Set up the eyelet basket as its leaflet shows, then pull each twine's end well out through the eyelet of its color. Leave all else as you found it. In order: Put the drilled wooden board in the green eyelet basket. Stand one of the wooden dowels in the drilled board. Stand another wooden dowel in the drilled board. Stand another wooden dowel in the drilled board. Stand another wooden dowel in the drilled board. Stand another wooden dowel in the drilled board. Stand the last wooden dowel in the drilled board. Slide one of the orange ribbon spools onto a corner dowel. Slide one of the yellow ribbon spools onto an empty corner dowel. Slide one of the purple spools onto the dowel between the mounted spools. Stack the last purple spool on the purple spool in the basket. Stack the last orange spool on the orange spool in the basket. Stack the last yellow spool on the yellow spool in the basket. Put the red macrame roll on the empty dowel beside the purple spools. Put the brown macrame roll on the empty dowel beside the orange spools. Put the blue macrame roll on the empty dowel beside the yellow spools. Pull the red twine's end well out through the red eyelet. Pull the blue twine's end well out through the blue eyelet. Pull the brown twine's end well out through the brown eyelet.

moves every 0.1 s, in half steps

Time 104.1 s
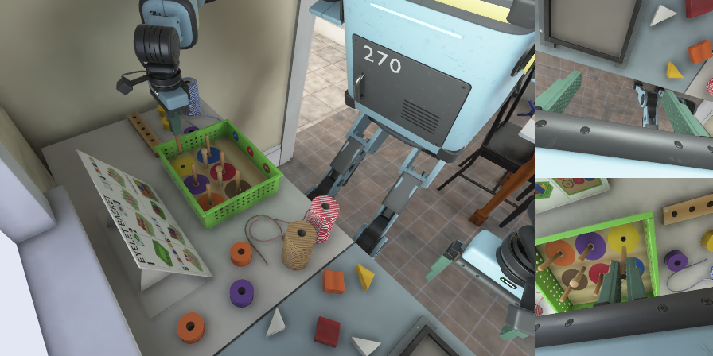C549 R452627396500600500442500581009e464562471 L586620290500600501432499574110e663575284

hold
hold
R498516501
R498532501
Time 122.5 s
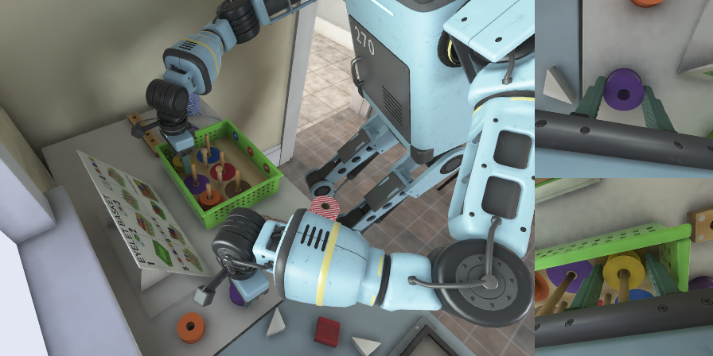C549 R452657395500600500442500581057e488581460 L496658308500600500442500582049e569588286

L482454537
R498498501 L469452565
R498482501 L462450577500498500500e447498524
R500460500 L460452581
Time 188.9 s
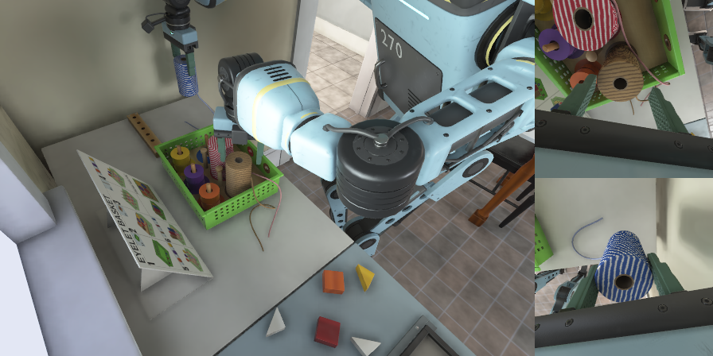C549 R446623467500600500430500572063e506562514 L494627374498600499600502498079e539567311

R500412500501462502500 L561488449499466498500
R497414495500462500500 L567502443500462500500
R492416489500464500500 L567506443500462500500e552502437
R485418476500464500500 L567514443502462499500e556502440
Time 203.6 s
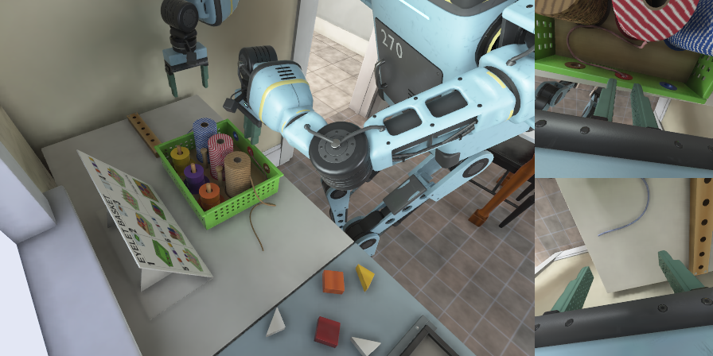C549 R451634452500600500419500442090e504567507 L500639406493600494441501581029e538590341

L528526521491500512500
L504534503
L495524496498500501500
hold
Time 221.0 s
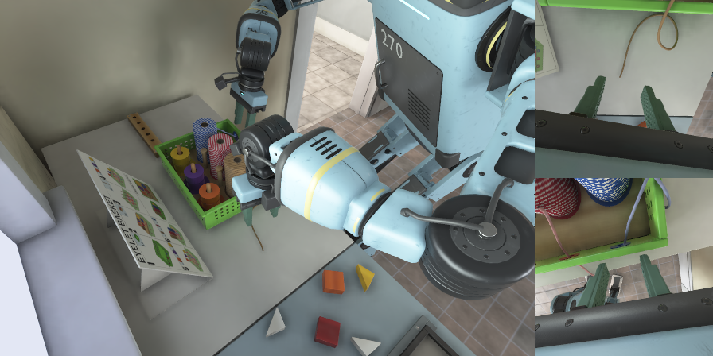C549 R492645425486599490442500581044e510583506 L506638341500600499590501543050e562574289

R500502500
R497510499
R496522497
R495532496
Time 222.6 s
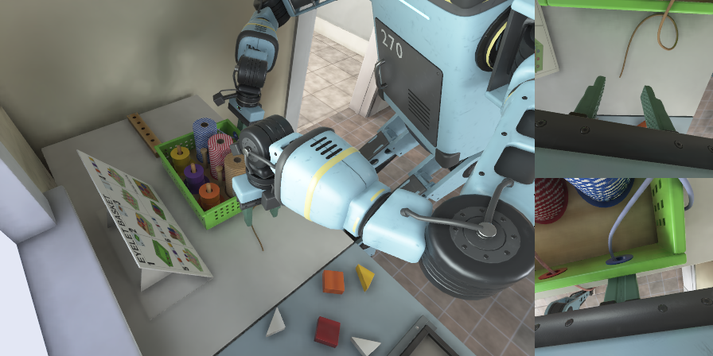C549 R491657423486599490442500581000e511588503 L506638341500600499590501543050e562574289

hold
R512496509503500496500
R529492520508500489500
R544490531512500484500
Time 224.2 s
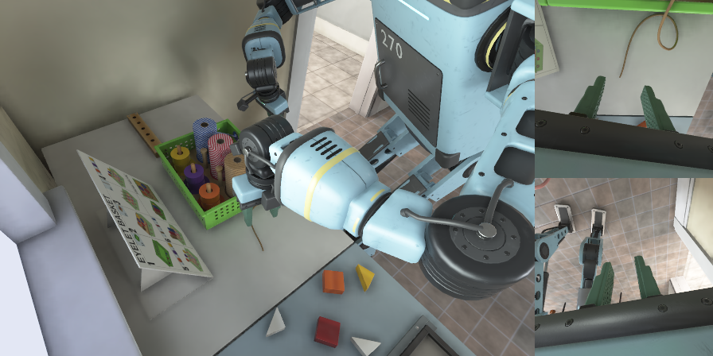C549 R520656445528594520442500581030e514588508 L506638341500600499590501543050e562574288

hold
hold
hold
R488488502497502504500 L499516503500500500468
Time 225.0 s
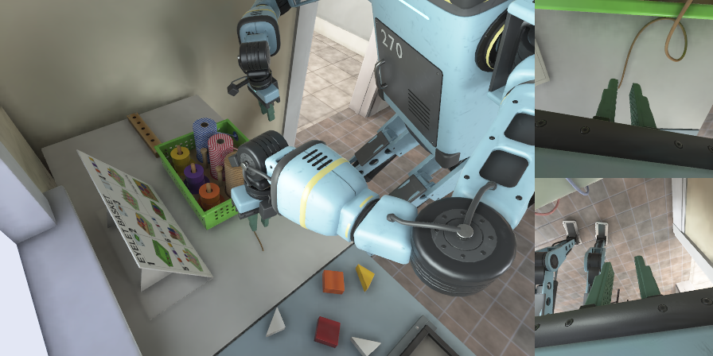C549 R510647446521597514449499586030e513581513 L505650342500600499590501544018e561579292

R427432512492520515500 L497554504
R427432512492520518500 L498542501
R427432512492520518500 L500534500
R427434512493518517500 L501526502
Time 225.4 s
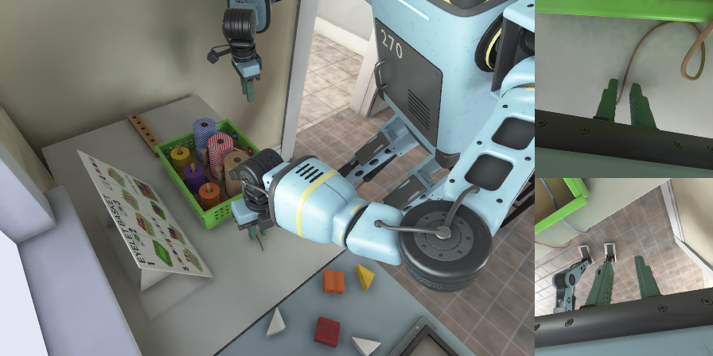C549 R494632449510599505464499593030e513573519 L505660343500600499590501544018e561584294

R431438512492518515500 L498516501500500500482
R447450511493514513500 L500508500
R464466506496510509500
R483484502
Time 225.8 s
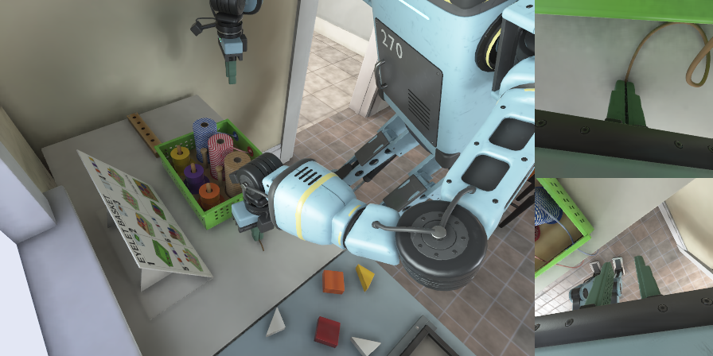C549 R482621451500600500474500597030e513568521 L505662343500600499590501543000e561585295

hold
hold
hold
hold
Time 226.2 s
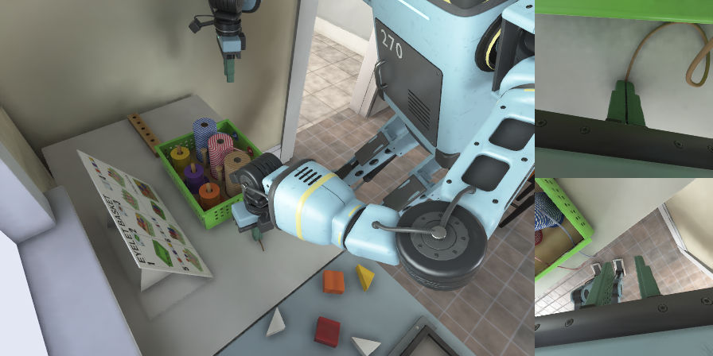C549 R481620451500600500475500597030e512568521 L505662343500600499590501543000e561585295

L499498498
L499482498498496501500
L500460500501492502500
L501444502501490502500
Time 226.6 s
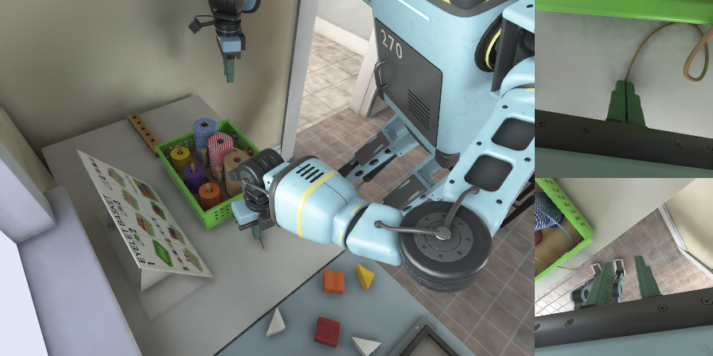C549 R481621451500600500475500597030e512568521 L504658343499600499589501546000e561583294

L500436500500490500500
R498500501 L500434500500488500500
L505434497500484500500
L526442488500478500500
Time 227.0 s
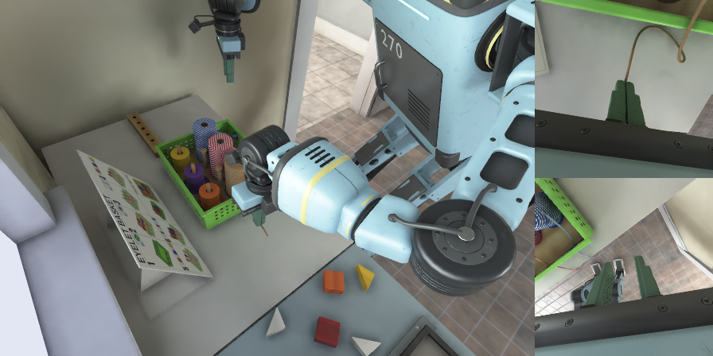C549 R481621451500600500475500597030e512568521 L505644343499600499584502555000e561578291

L544452481503472501500
L560462472504468503500e553476455
L570470469502464504500
L573472467502462504500
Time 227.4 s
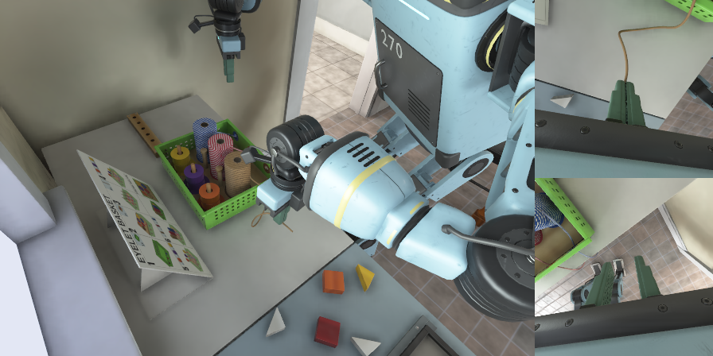C549 R481620451500600500475500597030e512568521 L517634337497600500568502573000e573573281

L571474468504464503500
L565476476504464503500
L554480491504462503500
L528494521502462504500
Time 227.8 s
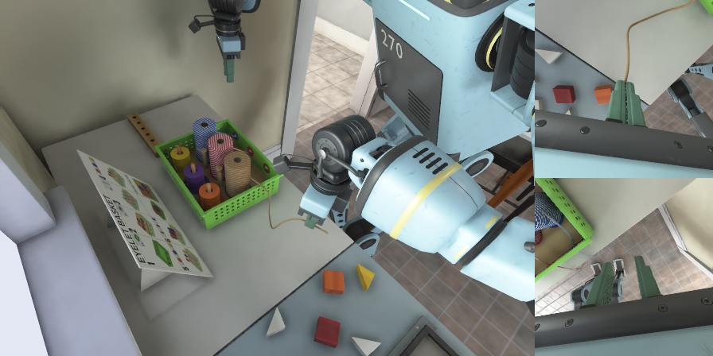C549 R481620451500600500475500597030e512568521 L532629332494600501544501590000e587569274

R500500500 L499508553502462504500
L478518580502464504500
L466522593502464504500e414548556
L462524598500462504500e410548569
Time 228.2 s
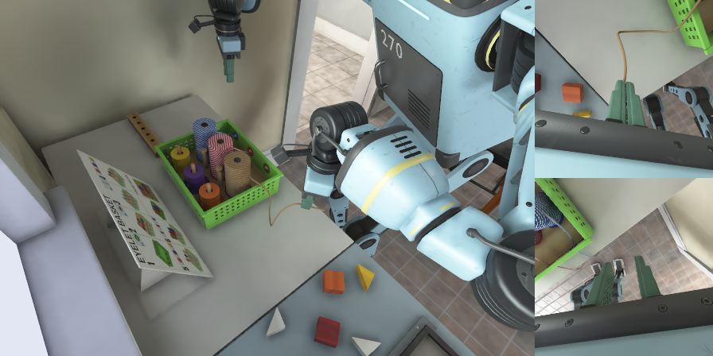C549 R481621451500600500475500597030e512568521 L528632348491600500517501599000e575578282

L462524598500462504500e418550579
L463520591500462504500e429544579
L461516578501462506500
L459508563499462507500
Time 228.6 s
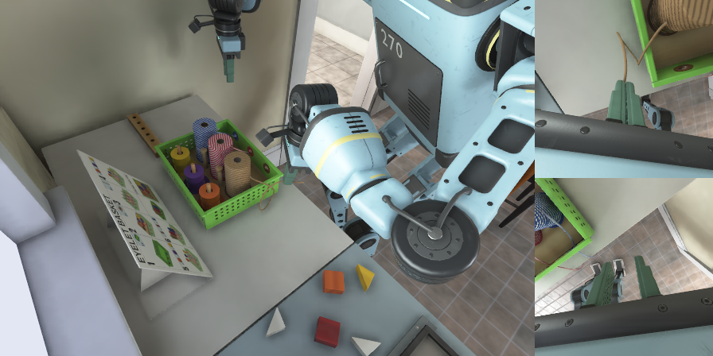C549 R481620451500600500475500597030e512568521 L520637368488599497488502599000e559588299

L459500550498464508500
L457496542497464511500
L456494537497464511500
L456494537497464511500
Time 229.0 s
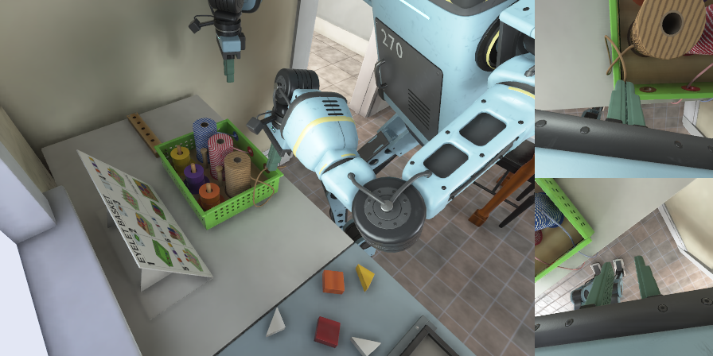C549 R481620451500600500475500597030e512568521 L510636378483598490460502592000e550591313

L460494535498466508500
L470496528499474507500
L478498519498482505500e483496527
L490500510499490503500
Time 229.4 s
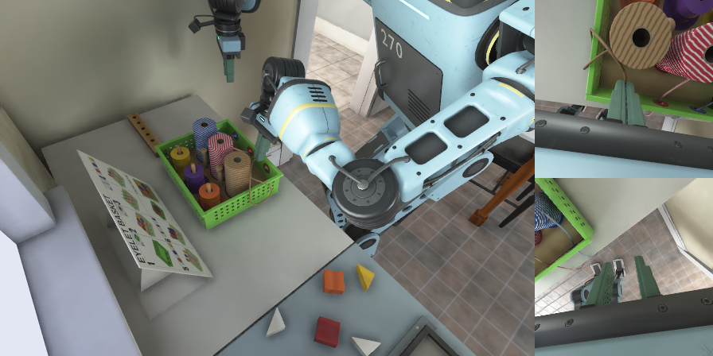C549 R481621451500600500475500597030e512568521 L503635384481597485442501581000e545592322

hold
hold
hold
L491512491501500497500
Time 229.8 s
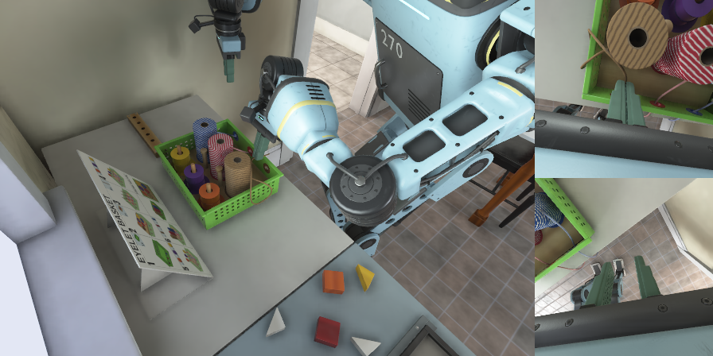C549 R481620451500600500475500597030e512568521 L503636385481597485441501581000e545592323

L485526485503500496500
L489536488503500496500
L494542494
L500540500502500499500
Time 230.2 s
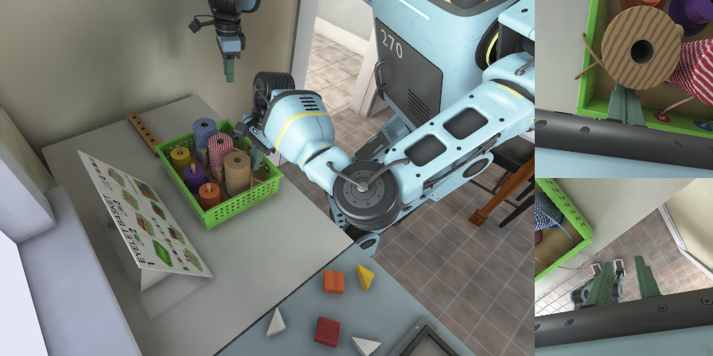C549 R481620451500600500475500597030e512568521 L501644383483598486441501581000e547594322

L504534503504500498500
L510522506503500494500
L515512510506500490500
L518506516512500484500
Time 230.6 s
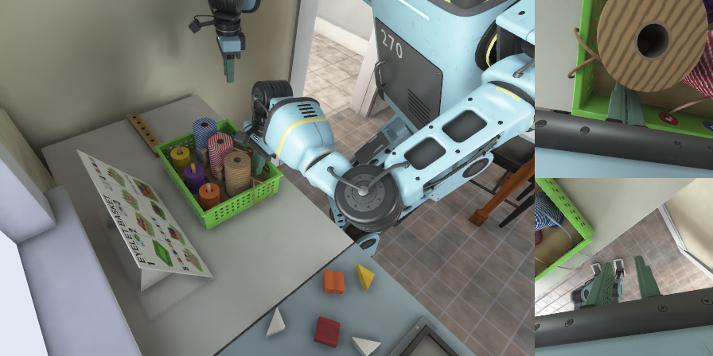C549 R481620451500600500475500597030e512568521 L503648384489599490441501580000e549597323

L520508516515500481500
L519508515514500483500
L513506511511500487500
L506502506505500493500
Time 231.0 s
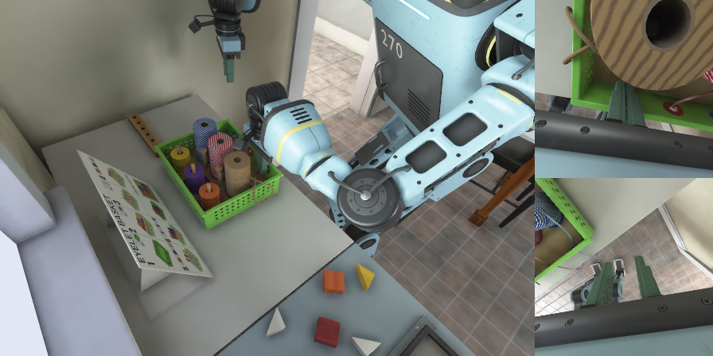C549 R481620451500600500475500597030e512568521 L507649387501600499441501581000e550599323

hold
L500500500
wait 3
L500500500502500499514
hold
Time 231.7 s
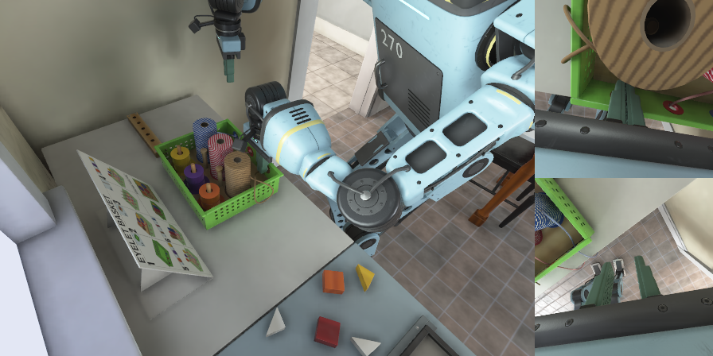C549 R481620451500600500475500597030e512568521 L507649387501600500441501581009e550599323

hold
hold
L500490500e494490497
L500472500
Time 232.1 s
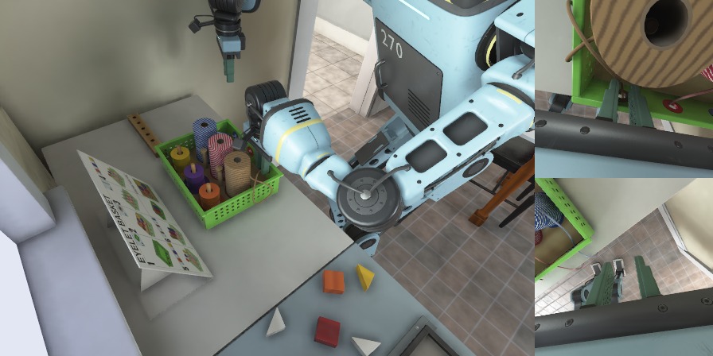C549 R481620451500600500475500597030e512568521 L507648387501600500441501581014e550598323

L504456503497500504500
L517448511493500508500
L530460522489502513530e485484506
L542490532485500519500e482484512
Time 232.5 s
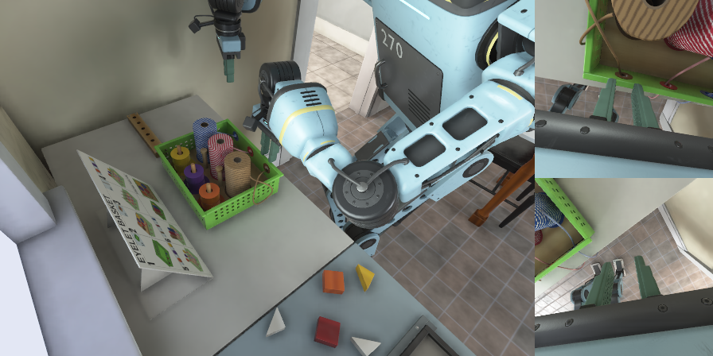C549 R481620451500600500475500597030e512568521 L511639391493600494441501581030e547595323

L538516527487500518500e492498514
L515532510e502508508
L499530498498500501500
L498516496
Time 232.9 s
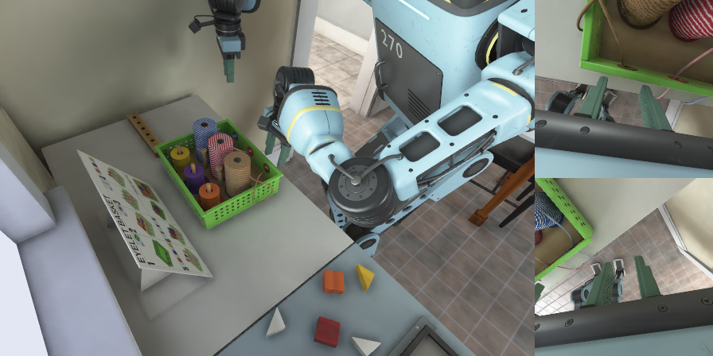C549 R481620451500600500475500597030e512568521 L515645393487599489441501581044e546595325

L500504500
hold
hold
L499512498
L495526496
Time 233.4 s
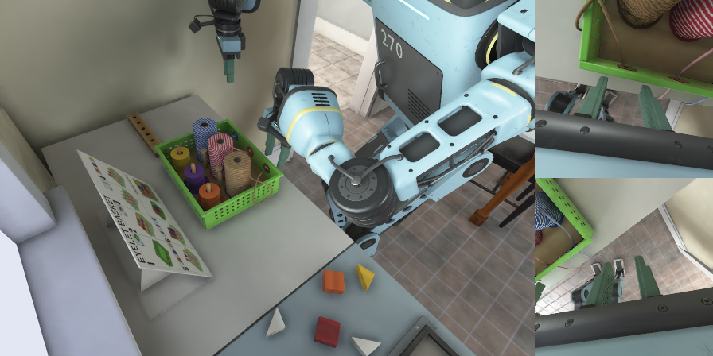C549 R481620451500600500475500597030e512568521 L515646393487599489441501581044e547596325

L495536496
L495538496
L495536496
L495528496
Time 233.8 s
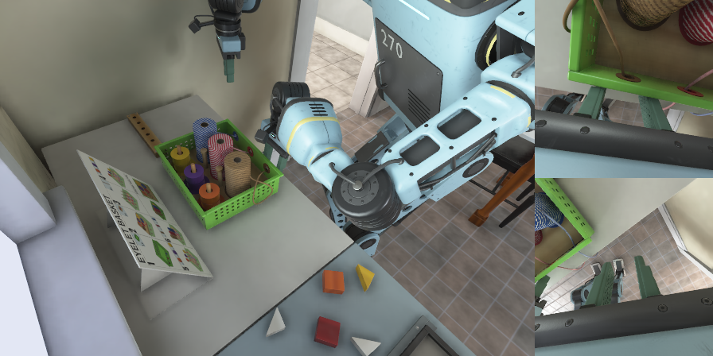C549 R481620451500600500475500597030e512568521 L513654392487599489441501581044e549598325

L497516499
hold
hold
L500500500500500500460
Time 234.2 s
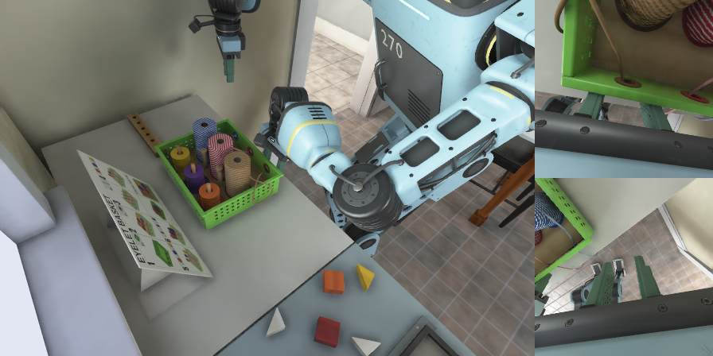C549 R481620451500600500475500597030e512568521 L513656392487599489441501581044e549599325

L500500500500500500460
L500500500500500500461
hold
hold
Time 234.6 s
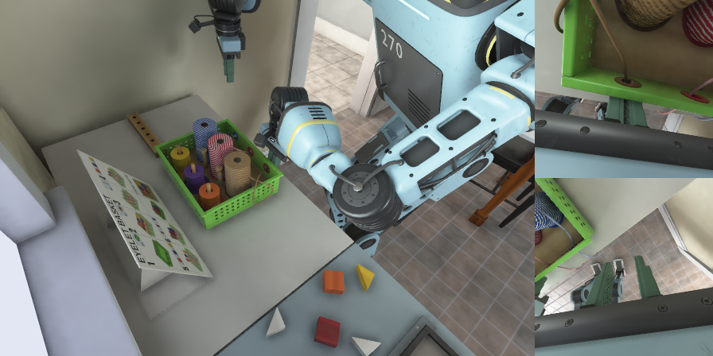C549 R481620451500600500475500597030e512568521 L513656391487599489441501581001e549599325

hold
L504500503
L517496511503500494500
L533492523509500488500
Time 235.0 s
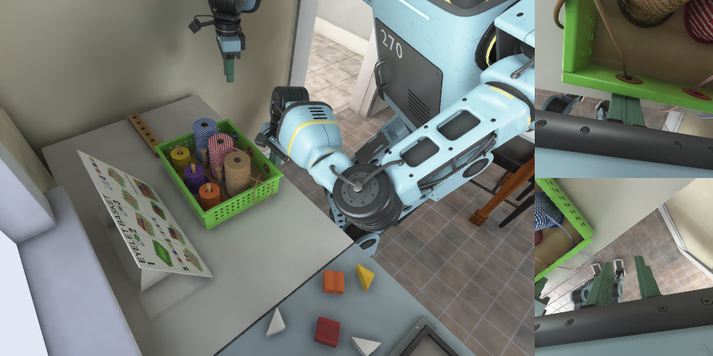C549 R481620451500600500475500597030e512568521 L515655393489599490441501581000e550600326

L545490533514500483500e505508504
L556492540515500478500e507510508
L564496547518500474500
L568502550520500471500
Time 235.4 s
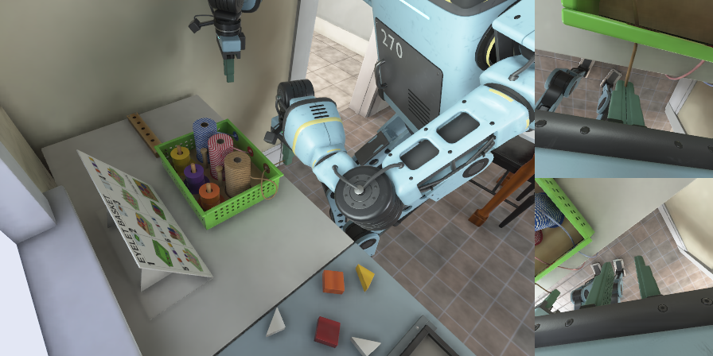C549 R481620451500600500475500597030e513568521 L527654401505600502441501581000e552603328

L568506550522500470500
L564508547520500471500
L551508539517500477500
L535506527512500484530
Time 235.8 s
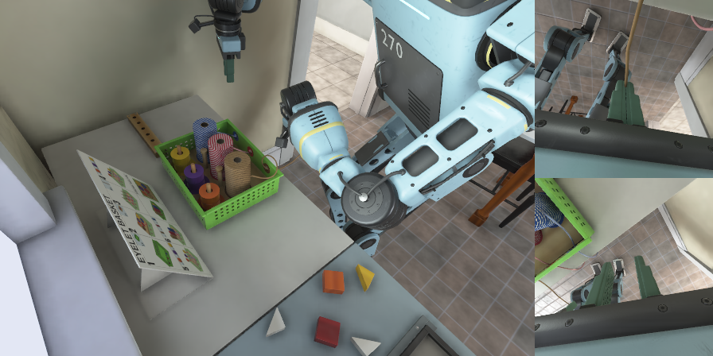C549 R481620451500600500475500597030e513568521 L540655411525595517441501581000e557609331

L518502513507500492500
hold
hold
hold
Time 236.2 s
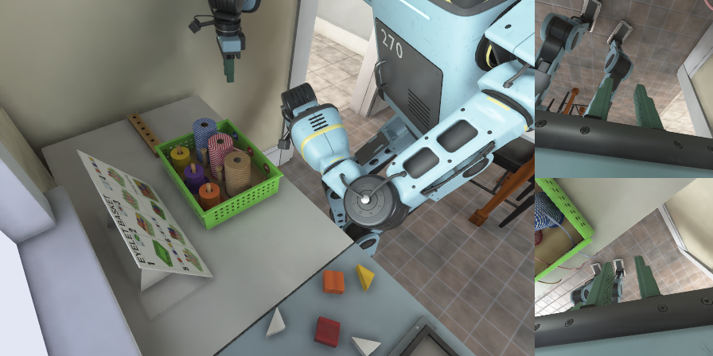C549 R481620451500600500475500597030e512568521 L543655413529594520442501581030e558610331

hold
L496488497496500505500
L492476493492500511500e481484499
L486460492487500518500
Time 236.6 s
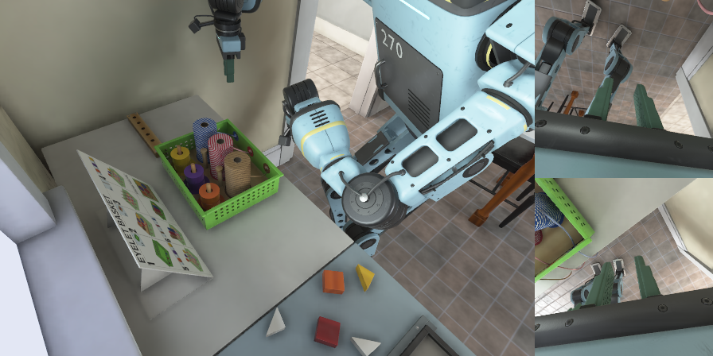C549 R481620451500600500475500597030e512568521 L542653412525595517442501581030e556608331

L482446487483500523500
L482438487481500524500e452450503
L482440487481498524500e439432501
L485452490485500519500e451440502
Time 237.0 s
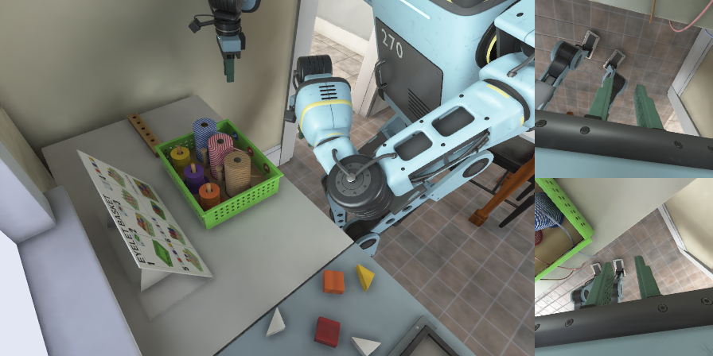C549 R481620451500600500475500597030e513568521 L538640409507600504441501581030e546598332

L492468493491500512500e470462503
L495484496e485480501
L497496499498500501500
hold
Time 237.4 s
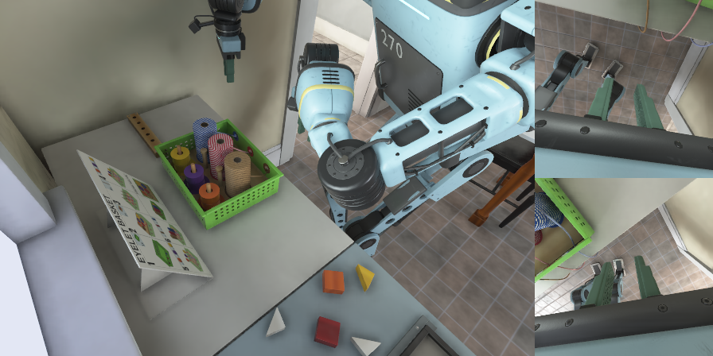C549 R481620451500600500475500597030e512568521 L536636408501600499441501581030e542593332

hold
hold
hold
hold
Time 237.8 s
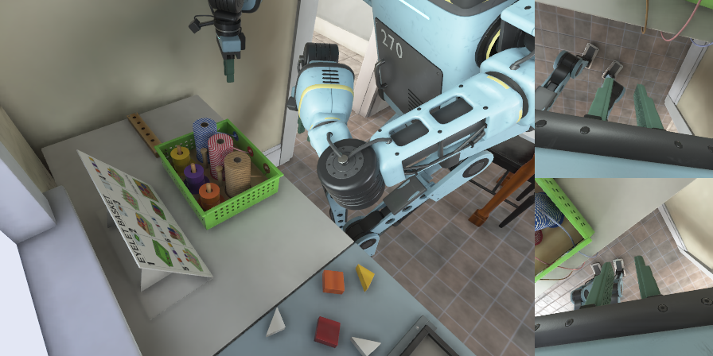C549 R481620451500600500475500597030e512568521 L536636408501600499441501581030e542593332

hold
hold
hold
hold
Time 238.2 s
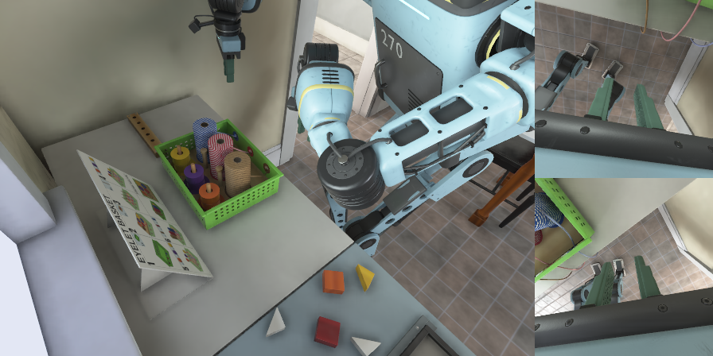C549 R481620451500600500475500597030e512568521 L536636408501600499441501581030e542593332

hold
hold
hold
hold
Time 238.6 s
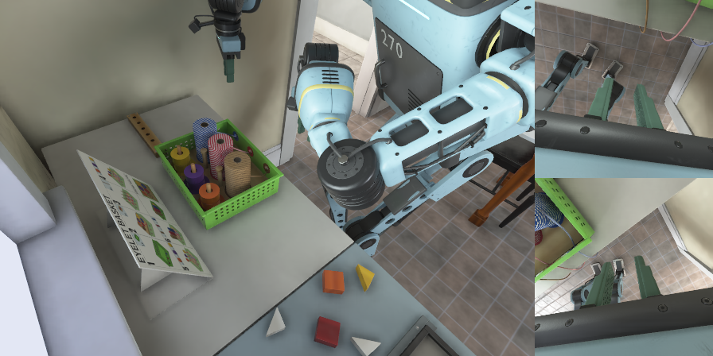C549 R481620451500600500475500597030e512568521 L536636408501600499441501581030e542593332

hold
hold
hold
hold
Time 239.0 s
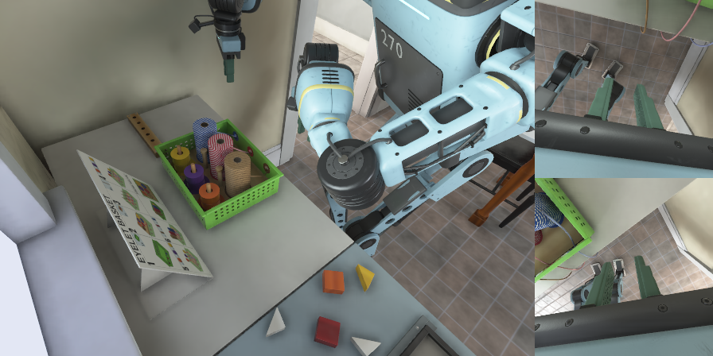C549 R481620451500600500475500597030e512568521 L536636408501600499441501581030e542593332

hold
hold
hold
hold
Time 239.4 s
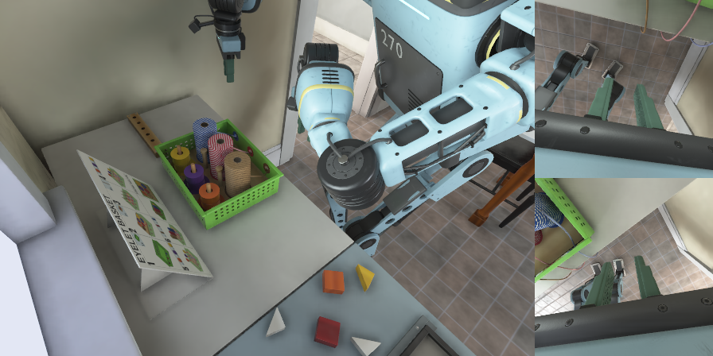C549 R481620451500600500475500597030e512568521 L536636408501600499441501581030e542593332

hold
hold
hold
hold
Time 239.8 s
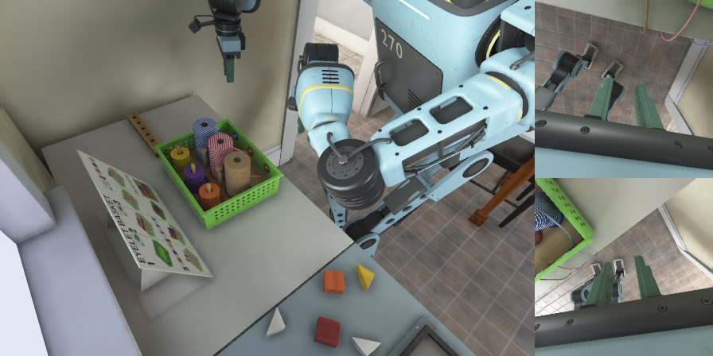C549 R481620451500600500475500597030e512568521 L536636408501600499441501581030e542593332

done
